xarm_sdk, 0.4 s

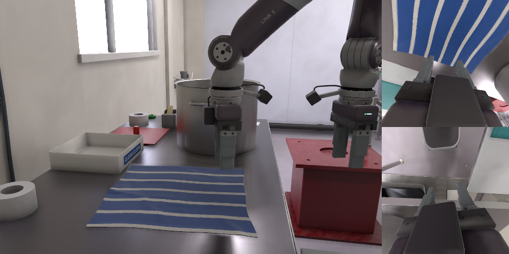R 279 5 74, 2 1 -100, -9 100 1, 56. L 555 27 80, 1 1 -100, 9 -100 -1, 56. Base. Camera 617 660 315, 1 -97 -25, -100 -1 -1
right.set_servo_cartesian([279.4, 5.0, 73.9, 179.3, 0.9, -174.7])
right.set_gripper_position(506)
left.set_servo_cartesian([555.2, 26.7, 80.2, -179.4, -0.5, 5.2])
left.set_gripper_position(506)
base.move(0.0, 0.0, 0.0)

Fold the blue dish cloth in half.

right.set_servo_cartesian([283.0, 4.5, 72.9, 179.2, 0.7, -174.7])
left.set_servo_cartesian([558.8, 26.3, 78.0, -179.4, -0.3, 5.2])
base.move(95.2, -17.2, -4.3)
